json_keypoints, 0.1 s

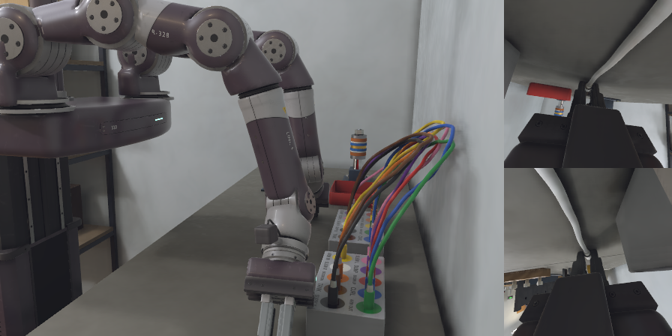R 493 -288 899, 4 -70 -72, 100 7 0, 13. L 445 376 898, -5 74 -67, -100 -7 0, 12. Base. Camera 612 -810 1257, -27 94 -20, 96 27 0
{"right": {"points": [487.6, -204.8, 985.3, 476.4, -289.5, 899.5, 509.2, -287.3, 899.3]}, "left": {"points": [451.2, 286.9, 978.6, 428.9, 374.8, 898.4, 461.3, 377.0, 898.4]}, "base": [0.0, 0.0, 0.000]}

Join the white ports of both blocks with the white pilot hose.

{"right": {"points": [487.7, -204.8, 992.4, 483.0, -289.1, 906.5, 503.0, -287.7, 906.4]}, "left": {"points": [450.5, 286.7, 985.8, 434.3, 374.9, 905.4, 454.5, 376.3, 905.4]}, "base": [0.0, -0.1, 0.000]}
